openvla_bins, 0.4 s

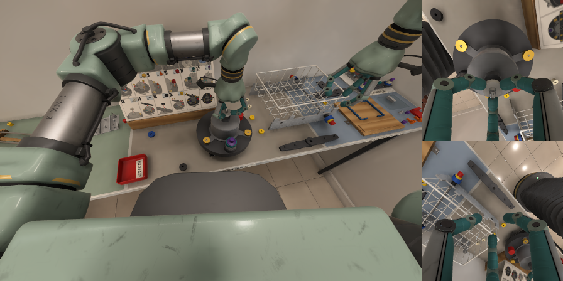R 414 -144 450, 0 53 85, -88 40 -25, 45, tips 0 -31 146, 27 15 147, -26 15 146. L 57 -98 515, 1 53 84, -34 -79 50, 26, tips 0 22 131, 18 -10 131, -18 -9 131. Base. Camera 555, 0 -53 -85

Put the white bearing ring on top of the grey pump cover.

128 128 128 128 128 128 81 128 128 128 128 128 128 128 128 128 128 133 136 128 128 128 20 128 128 128 128 128 128 128 128 128 128 128 128
